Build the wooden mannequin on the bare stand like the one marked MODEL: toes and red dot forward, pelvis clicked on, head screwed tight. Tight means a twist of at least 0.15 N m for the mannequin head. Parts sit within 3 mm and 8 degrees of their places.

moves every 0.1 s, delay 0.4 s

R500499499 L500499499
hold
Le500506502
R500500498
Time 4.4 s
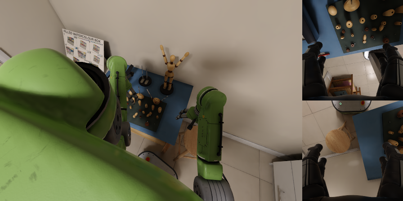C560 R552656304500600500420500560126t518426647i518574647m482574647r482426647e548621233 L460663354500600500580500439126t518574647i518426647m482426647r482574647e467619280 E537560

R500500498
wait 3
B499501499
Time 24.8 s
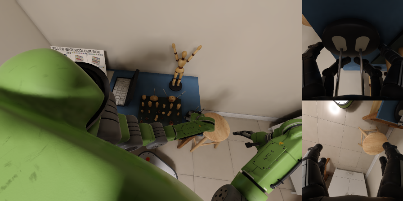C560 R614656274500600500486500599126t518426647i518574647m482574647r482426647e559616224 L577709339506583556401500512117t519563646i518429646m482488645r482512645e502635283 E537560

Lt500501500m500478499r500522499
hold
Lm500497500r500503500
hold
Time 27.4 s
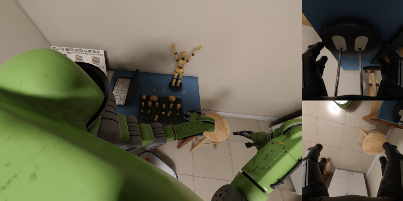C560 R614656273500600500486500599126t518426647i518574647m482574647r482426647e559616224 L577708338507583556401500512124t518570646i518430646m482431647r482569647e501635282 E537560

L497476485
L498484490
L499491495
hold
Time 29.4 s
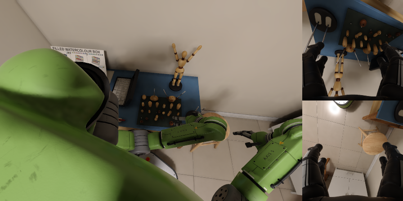C560 R614656274500600500486500599126t518426647i518574647m482574647r482426647e559616225 L548666318484585550404497473124t518570646i518430646m482430647r482570647e485633275 E537560

L458492543500482502500
L458493542500483502500
L457494542501483502500
L457495541501483502500
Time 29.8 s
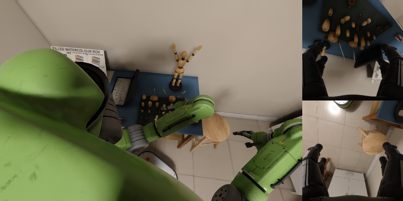C560 R614656274500600500486500599126t518426647i518574647m482574647r482426647e559616225 L531661334469585542413493450124t518570646i518430646m482430647r482570647e482630278 E537560

L456496540502483502500
L456497540502483502500
L454498538503483501500
L453498537503483500500
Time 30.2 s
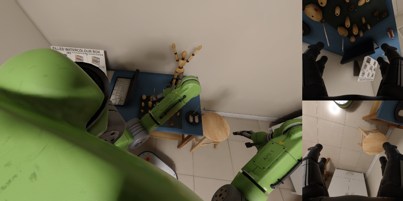C560 R614656274500600500486500599126t518426647i518574647m482574647r482426647e559616224 L513659351458585533428491431124t518570646i518430646m482430647r482570647e482628283 E537560

L451500535503483500500
L450501532503483501500
L448502528504485501500
L445504523504488500500
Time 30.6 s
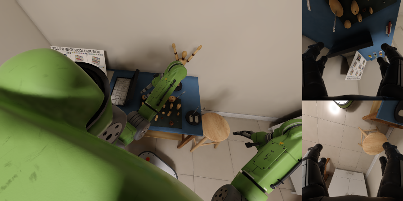C560 R614656274500600500486500599126t518426647i518574647m482574647r482426647e559616224 L495658367450583523447492416124t518570646i518430646m482430647r482570647e482627292 E537560

L443506516503493499500
L442507508503497499500
L442509497
L443511488503500500500
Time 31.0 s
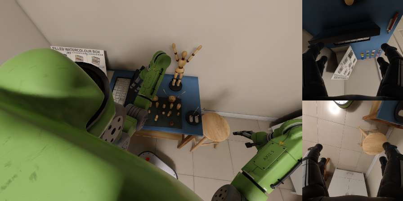C560 R614656273500600500486500599126t518426647i518574647m482574647r482426647e559616224 L475659379445583514467495406124t518570646i518430646m482430647r482570647e480626301 E537560

L447512480
L453512476
L464510478
L476507483
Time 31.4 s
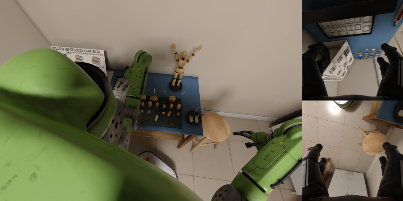C560 R614656273500600500486500599126t518426647i518574647m482574647r482426647e559616224 L452662381446583514472498404124t518570646i518430646m482430647r482570647e473629300 E537560

L487503491
hold
L499500499500500500500
hold
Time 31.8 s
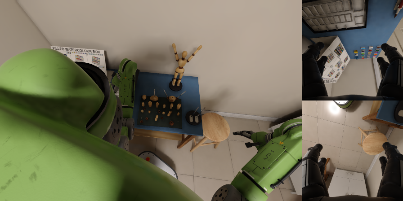C560 R614656274500600500486500599126t518426647i518574647m482574647r482426647e560616225 L435667374446583516471500404124t518570646i518430646m482430647r482570647e468634290 E537560

B500500501
L500499498 B500500508
B500499523
B501499540
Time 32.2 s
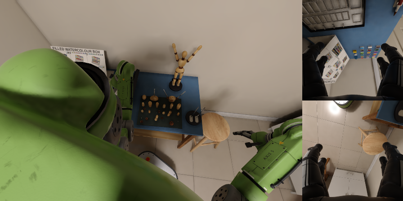C560 R614656274500600500486500599126t518426647i518574647m482574647r482426647e559616224 L433668372446583516471499404124t518570646i518430646m482430647r482570647e467634287 E537560

B501499554
B501498564
B501498571
B501498573
